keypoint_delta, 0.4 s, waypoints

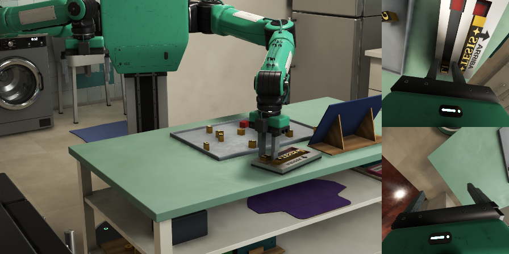R -319 350 1695, 0 100 0, 99 0 12, 110. L 210 557 1561, -1 100 0, 70 1 -72, 34. Base. Camera 1450, -1 29 96, 100 2 0

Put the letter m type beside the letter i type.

R500500500 L501493501499501500499501500 B500500500
